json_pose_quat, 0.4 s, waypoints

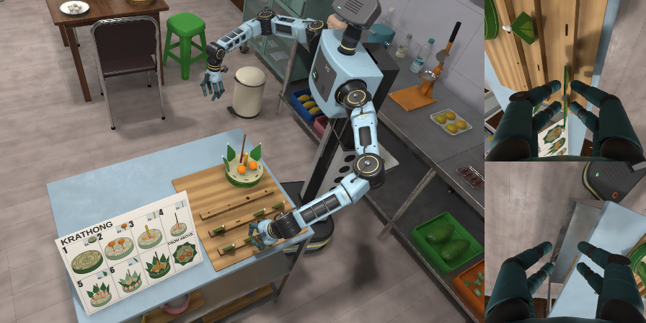R 516 -261 953, 5 17 -98, -59 80 11, 36, tips 19 -26 131, 19 26 131, -19 26 131, -19 -26 131. L 450 500 912, 26 -36 -89, -27 86 -43, 12, tips 19 15 130, 19 -14 130, -19 -13 130, -19 14 130. Base. Camera 749 1115 2076, -20 -63 -75, -98 18 11
{"right": {"position": [0.516, -0.261, 0.953], "rotation": [0.048, -0.307, 0.948, 0.073], "gripper": 0.036, "thumb": [0.019, -0.026, 0.131], "index": [0.019, 0.026, 0.131], "middle": [-0.019, 0.026, 0.131], "ring": [-0.019, -0.026, 0.131]}, "left": {"position": [0.450, 0.500, 0.912], "rotation": [0.100, -0.163, 0.959, -0.207], "gripper": 0.012, "thumb": [0.019, 0.015, 0.130], "index": [0.019, -0.014, 0.130], "middle": [-0.019, -0.013, 0.130], "ring": [-0.019, 0.014, 0.130]}, "base": [0.000, 0.000, 0.000]}

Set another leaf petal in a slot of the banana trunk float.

{"right": {"position": [0.516, -0.262, 0.952], "middle": [-0.019, 0.025, 0.131], "ring": [-0.019, -0.025, 0.131]}, "left": {"position": [0.459, 0.477, 0.861], "rotation": [0.100, -0.163, 0.960, -0.207], "gripper": 0.010, "thumb": [0.019, 0.014, 0.131], "index": [0.019, -0.014, 0.131], "middle": [-0.019, -0.015, 0.131], "ring": [-0.019, 0.015, 0.131]}}
